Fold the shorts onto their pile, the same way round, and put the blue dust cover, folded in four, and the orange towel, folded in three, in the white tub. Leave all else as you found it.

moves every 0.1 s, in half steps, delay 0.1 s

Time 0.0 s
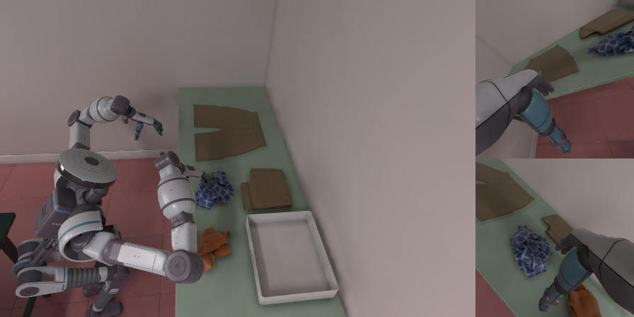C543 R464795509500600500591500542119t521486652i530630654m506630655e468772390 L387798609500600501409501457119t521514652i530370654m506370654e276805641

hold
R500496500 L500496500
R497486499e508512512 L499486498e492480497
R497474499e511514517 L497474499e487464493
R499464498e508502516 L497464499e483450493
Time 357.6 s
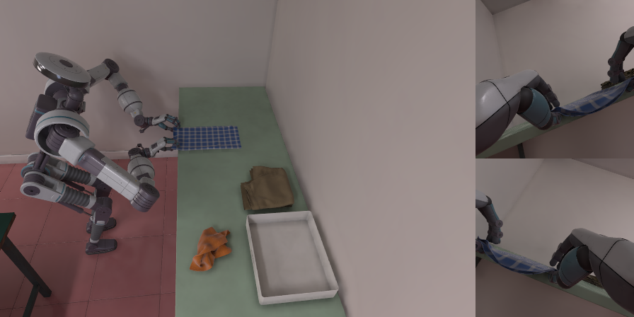C543 R421838630579548538550413506011t521541653i530573655m506573655e403811502 L416836678587548487451587494014t521460654i530426655m506424655e290777758

R498504501t500504500i500495500m500495500 L497504499i500505500m500505500
R497504499t500504500i500495500m500495500 Lt500496500i500505500m500505500
Rt500504500i500494500m500495500 L500502500t500495500i500506500m500505500
Rt500504500i500494500m500494500 Lt500495500i500506500m500505500
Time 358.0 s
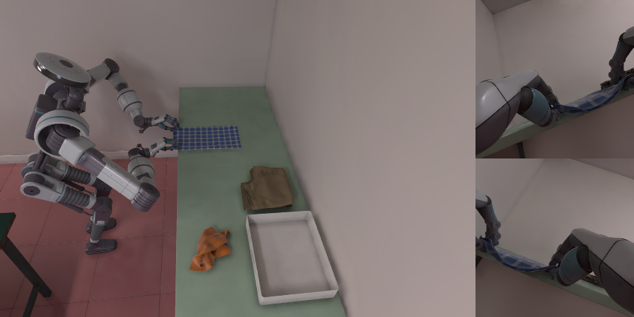C543 R421839630579548538550413506001t522546653i530568655m506568655e403811502 L416837678587548486451587494002t522454654i530432655m506431655e290777758

Rt500505500i500493499m500494499 Lt500493500i500507499m500506500
Rt500505499i500495499m500498499 Lt500497499m500507499
Rt501516495i499488496m500494497 Lt500488496i499509497m500504497
Rt502526491i498483493m500490495 Lt501477493i499514495m500507496
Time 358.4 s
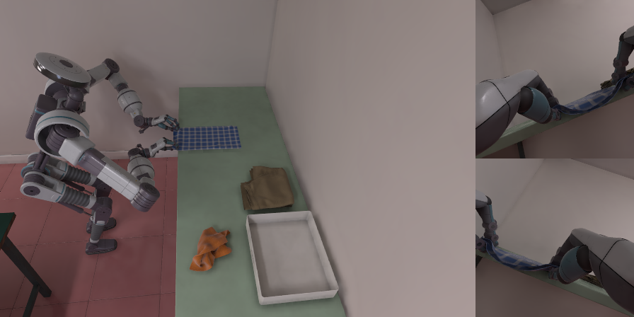C543 R420839630579548538550413506000t521545655i530565656m506565656e403811502 L416837678587548487451587494000t522455655i530435656m506434656e290777758

Rt503530488i498479491m501488494 Lt503468489i499519492m501510495
Lt503467488i499520492m501511495
hold
Rt503528489i496481492
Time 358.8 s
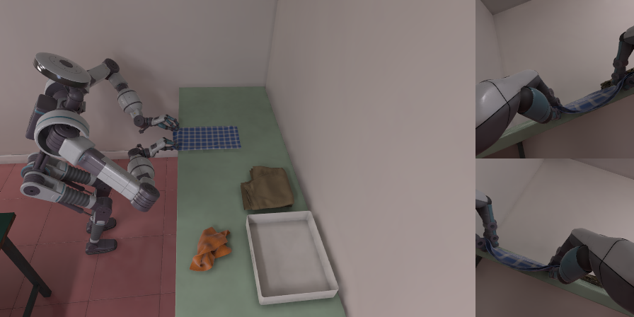C543 R420839630579548538550413506000t521547654i532563655m506565656e403811502 L416837678587548487451587494000t521453655i533437655m506436655e290777758

hold
hold
Ri493486493
hold
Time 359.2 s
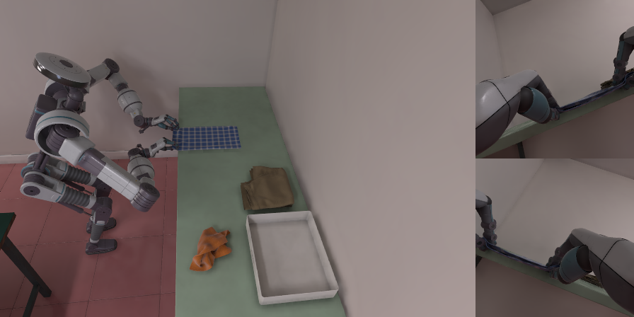C543 R420839630579548538549413506000t520548654i536559654m506565656e403811502 L416837678587548487451587494000t518452654i526436655m505436655e290777758

hold
Ri495484493
hold
Ri499482492
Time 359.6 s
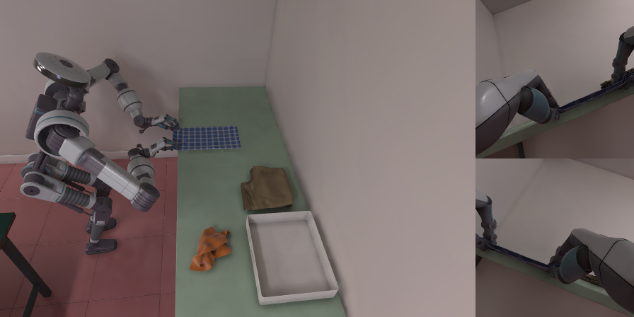C543 R420839630579548538550413506000t518549653i530562655m506565656e403811502 L416837678587548487451587494000t518452654i526436655m505436655e290777758

hold
hold
R504488500 L503490501499500503500
R507476501499500503500 L504476500
R510460502500500504500e511478495 L509460500499500503500
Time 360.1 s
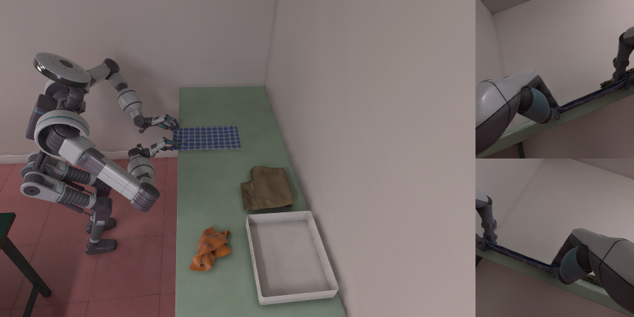C543 R421838630579548538550413506000t515548653i526563655m506565656e403811502 L416836678586549486450587494000t518452654i526436655m505436655e290777758

R512450501500500504500e516470496 L513452500498502505500
R519440502498502505500e518466495 L517442503499502507500
R521436503499502507500e516466496 L521436503499502507500
R524432504498500510500e517460494 L525434501498500510500
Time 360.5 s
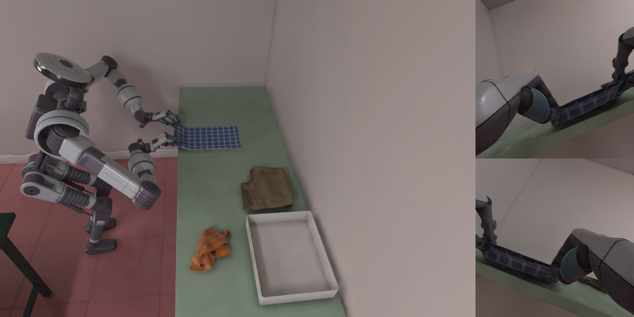C543 R424828630578551537553415506000t515548653i526563655m506565656e405806501 L419827678584552485447585494000t518452654i526436655m505436655e288772759

R528434502498500514500e518456491 L528438502498500514500
R532434502499500516500e517454489 L530436501497500517500
R535438503497498517500e515452490 L533436504497500517500
R538438504497498517500e515450490 L537438502499498516500
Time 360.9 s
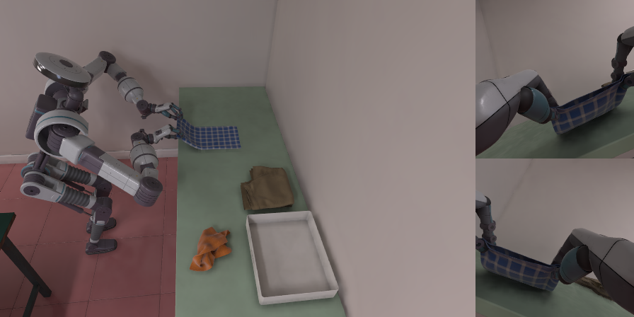C543 R430814631572559536561421507000t515548653i526563655m506565656e409797500 L424813679579559485439579493000t518452654i526436655m505436655e287764760

R539438503497500517500e516450492 L538438501499498516500
R541438502497500517500e514450493 L539438503497500517500
R541438502499498516500e512448492 L538438504497500517500
R538436501498498514500e511450490 L538438504499500516500
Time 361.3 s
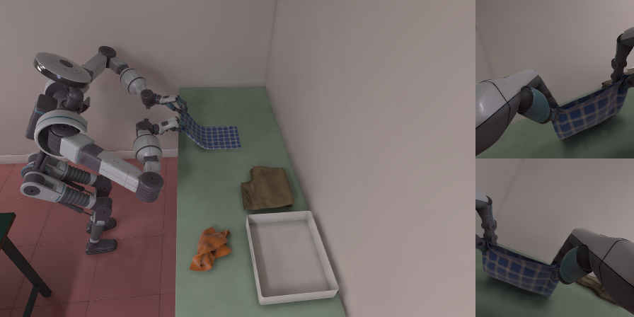C543 R438802631564568535571430508000t515548653i526563655m506565656e412786498 L432800679571568484430571491000t518452654i526436655m505436655e291754760

R536438500496498515500e509454496 L537438502499498516500
R534438501497500517500e511452499 L535438503497498517500
R534436501499500516500e510450497 L532436502497498517500
R532434502498498514500e508452498 L530436503498498514500
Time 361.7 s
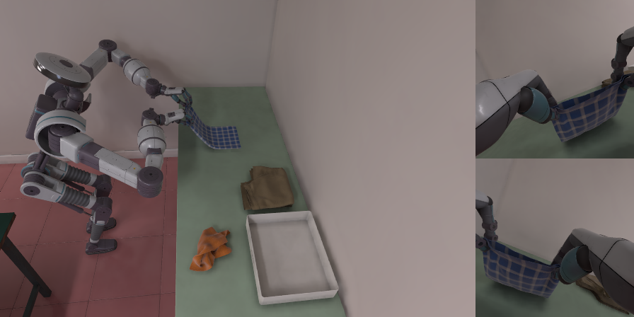C543 R446789632555576535579439510000t515548653i526563655m506566656e415775497 L440787679562576483422561490000t518452654i526436655m505436655e298741759

R531434500499498512500e506454499 L530434501500498513500
R533434499498498510500e505456497 L529434499499498512500
R533434499499498512500e505456502 L529432499499498512500e521454485
R531432500499498512500e506458504 L529434499499498512500e523470488
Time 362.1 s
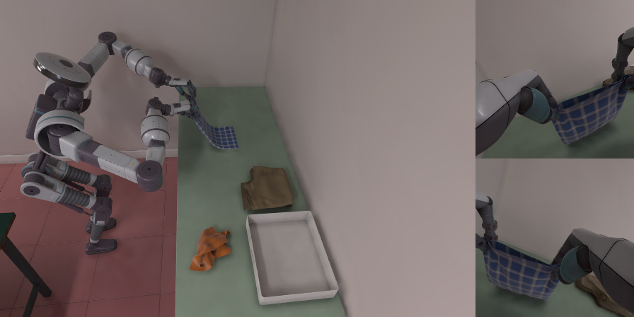C543 R452775632547581534584447512000t516548653i526563655m506566656e416765497 L446773680555582483416553488000t518452654i526436655m505436655e303727755

R531434500498498510500e504458504 L530436501499498512500e525476487
R530434498498500510500e505458506 L529432499499498512500e526482489
R527434495499500512500e504460509 L526432498499498512500e525480487
R522432495497498513500e504460509 L522434495498498510500e527484487
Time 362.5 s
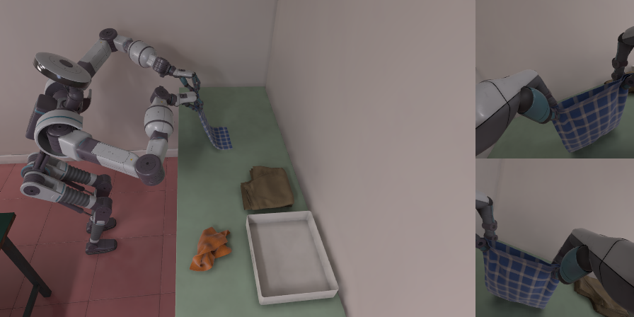C543 R459761632540585534588454513000t516548653i526563655m506566656e418756498 L452759679547587483412545487000t518452654i526436655m505436655e308722752

R520430495498498510500e503460510 L518432495498498510500e524480486
R516432496498498510500e503462510 L513434496499498512500e526480485
R513432494499498512500e501462511 L512432496499498512500e527488487
R507434492498498510500e501462511 L508434494500498509500
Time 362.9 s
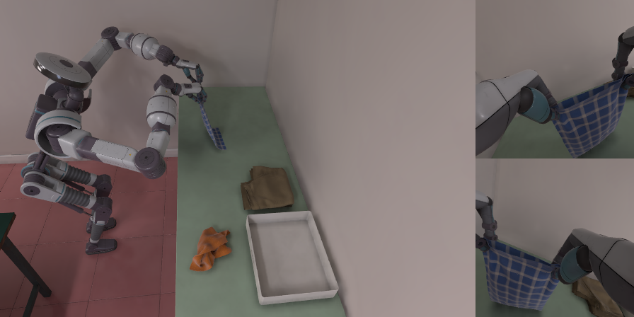C543 R463746631531589533591462515000t516548653i526563655m506566656e418747500 L455745678540590482408537485000t518452654i526436655m505436655e314717749

R504434491499498507500e500464509 L504434491498498505500
R502434490500496504500e498466505 L498432487500496504500e521490487
R500434487499496503500e497468504 L496434488500496504500e523496488
R500432487499496503500e497464504 L496434487500496504500e517480485
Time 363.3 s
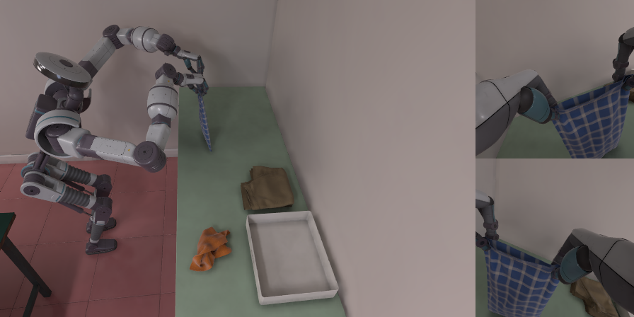C543 R464732629525591533593468517000t516548653i526563655m506566656e418740502 L456730676535592482407532483000t518452654i526436655m505436655e318714746

R500432487498496505500 L495432485500496504500e519480484
R496432484 L489432483500496504500e521486485
R495432485500498504500 L489432483500496504500
R495440485500496504500 L487438484500496504500
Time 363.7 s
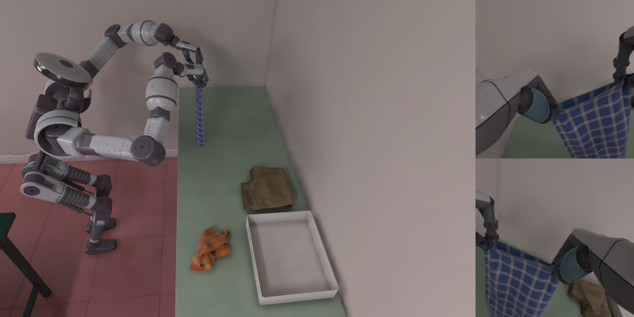C543 R463717626522592533594471519000t515548653i526563655m506566656e418732502 L454716673532593482406529480000t518452654i526436655m505436655e323710743

R495446485499496503500 L486446485499498503500e521496487
R494458487499498503500 L487458487499498503500
R494468492 L493472495499498503500
R496484497 L496482497
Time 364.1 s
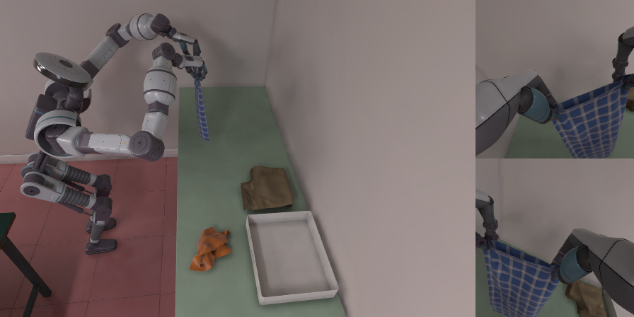C543 R462705623518593533594474522000t515548653i526563655m506566656e417727503 L451704670530594483406526478000t518452654i526436655m505436655e326708740

R499496498
hold
hold
hold
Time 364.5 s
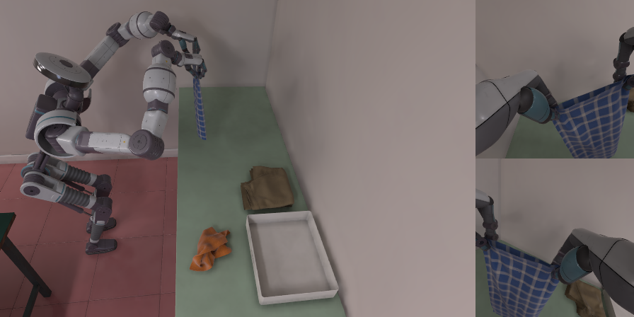C543 R461703622518593533594474522000t515548653i526563655m506566656e417726504 L450702669530594482406526478000t518452654i526436655m505436655e327707739

L500500500
hold
hold
hold
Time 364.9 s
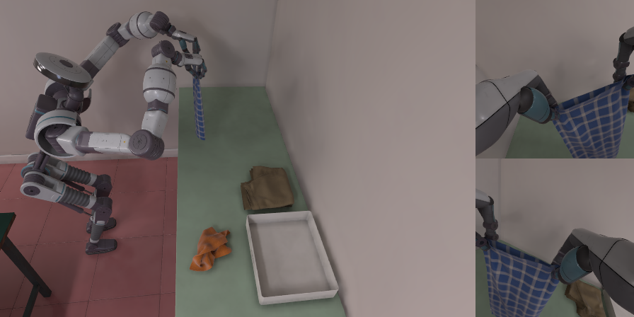C543 R461704622518593533594474522000t515548653i526563655m506566656e417726504 L450702669530594482406526478000t518452654i526436655m505436655e327707739

hold
hold
hold
hold
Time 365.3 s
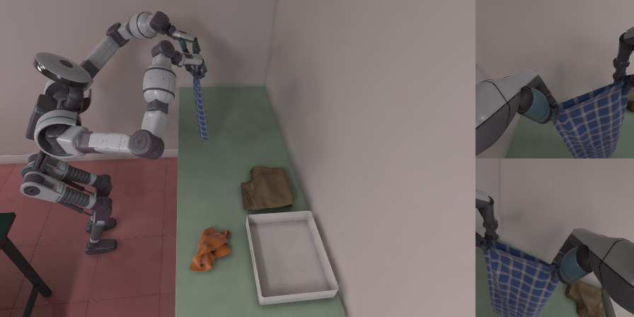C543 R461704622518593533594474522000t515548653i526563655m506566656e417726504 L450702669530594482406526478000t518452654i526436655m505436655e327707739

hold
hold
hold
hold
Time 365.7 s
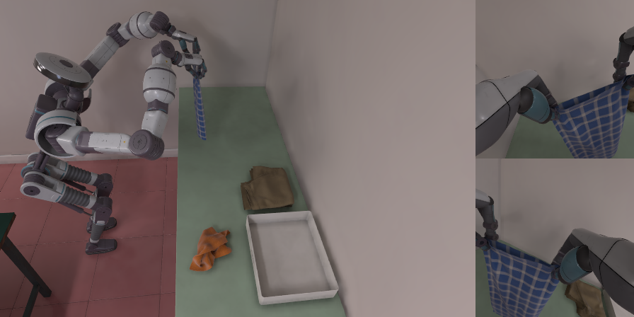C543 R461704622518593533594474522000t515548653i526563655m506566656e417726504 L450702669530594482406526478000t518452654i526436655m505436655e327707739

B501499500
B503496499
B507490497
B512484494
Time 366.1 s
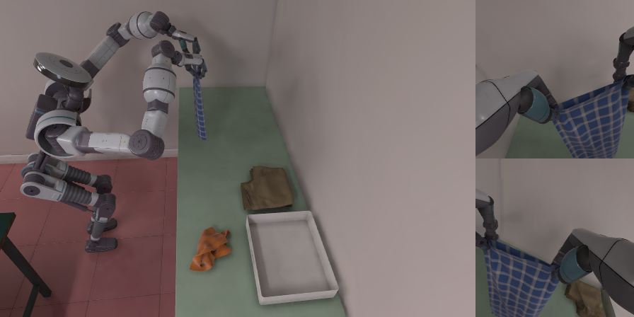C543 R462703622518593533594474522000t515548653i526563655m506566656e417726503 L451702669530594482406526478000t518452654i526436655m505436655e327707739

R508502494501498502500 B516479493
B519474491
B521470490
R499500498 B524467489
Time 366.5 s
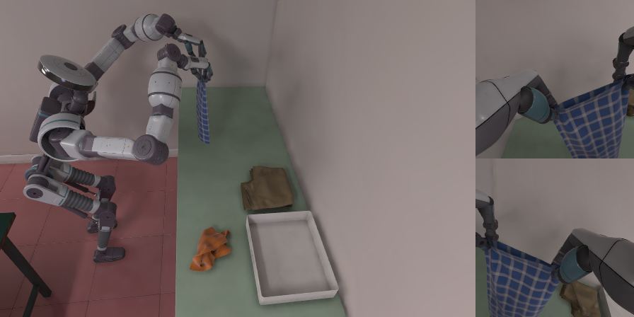C543 R471703612518593533594474520000t515548653i526563655m506566656e424726494 L461702659530594482406526480000t518452654i526436655m505436655e339707731

B526465489
B526464488
B526464488
B526465488
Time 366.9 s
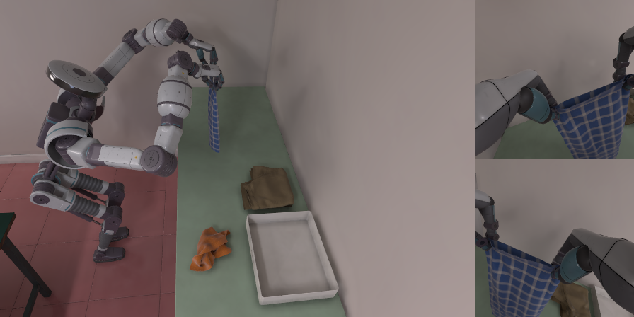C543 R487703593519593532595474517000t516548653i526563655m506566656e436726477 L478702641529594481405526483000t518452654i526436655m505436655e359707718

B525466489
B522469490
B520473491
B517477492
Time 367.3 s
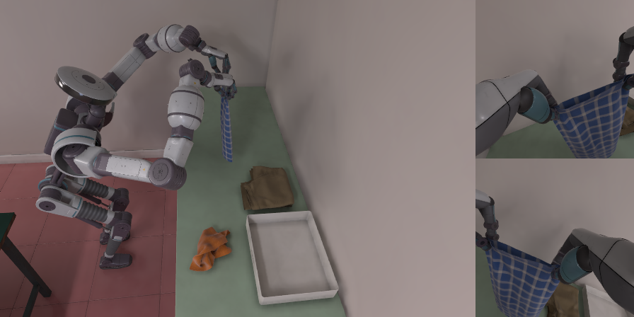C543 R502704575520593532596474514000t516548653i526563655m506566656e446726461 L495702622528594480404526486000t518452654i526436655m505436655e378707703

B513482494
B509487496
B505493498
hold
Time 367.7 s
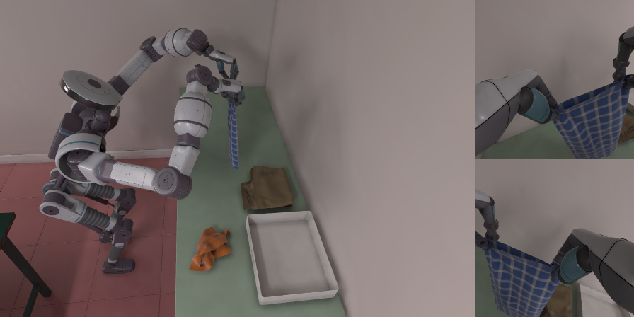C543 R510704564521593531596475512000t516548653i526563655m506566656e452726451 L504702612528594480404526488000t518452654i526436655m505436655e388707695

B501498500
B501496499
B502493499
B503490499
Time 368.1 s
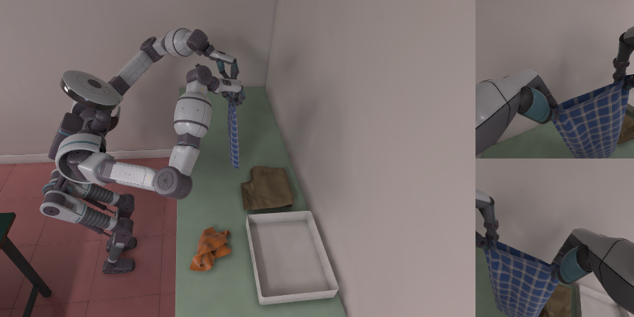C543 R510703564521593531596474512000t516548653i526563655m506566656e453726450 L504702612528594479404526488000t518452654i526436655m505436655e389707694

B503487499
B504485499
B504483499
B505480499
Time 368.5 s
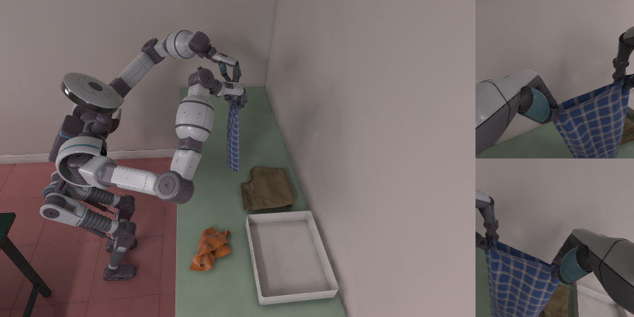C543 R513704557521593531596474512000t516548653i526563655m506566656e455726445 L507702605528594479404526489000t518452654i526436655m505436655e392707689

B505478498
B506476498
B506474498
B507472498
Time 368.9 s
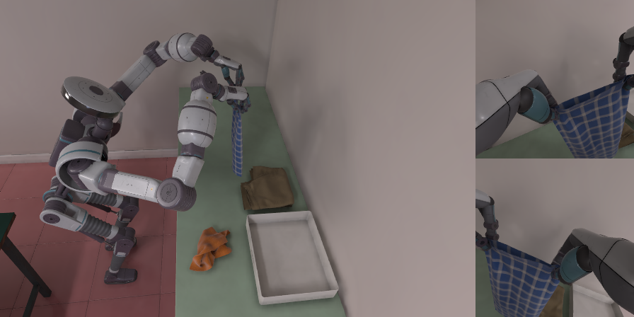C543 R517704548521593531596474511000t516548653i526563655m506566656e458726435 L511702596528594479404526489000t518452654i526436655m505436655e397707680

B507471498
B507469498
B508467498
B508466497
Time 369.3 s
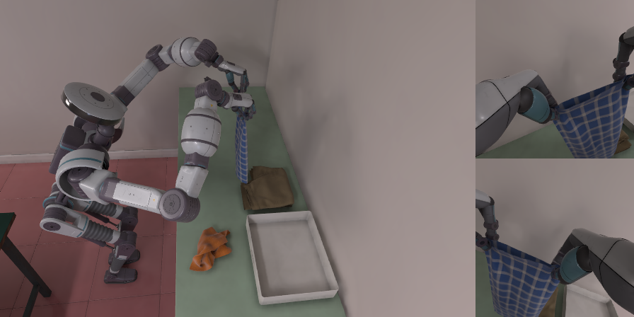C543 R522704535521593531596474511000t516548653i526563655m506566656e463726422 L517702583527594479404526490000t518452654i526436655m505436655e403707667

B508465497
B509463497
B509462498
B509462497
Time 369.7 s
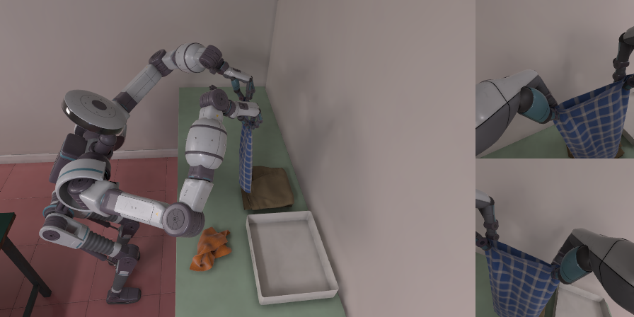C543 R528703519522593530596474510000t516548653i526563655m506566656e468726407 L524702567527594479404526490000t518452654i526436655m505436655e410707652

B510461497
B510460497
B510460497
B509460497
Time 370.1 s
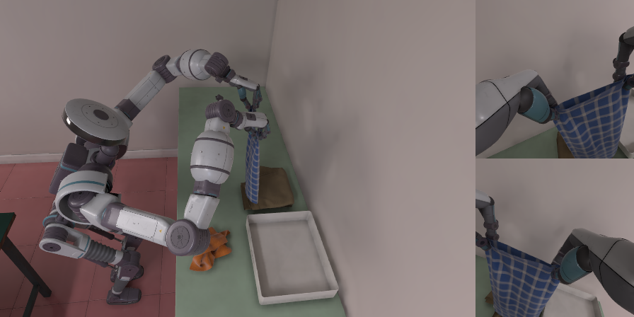C543 R535703501522593530596474509000t516548653i526563655m506566656e474726390 L531702549527594478404526491000t518452654i526436655m505436655e418707636

B509460497
B510459497
B510460497
B510461497
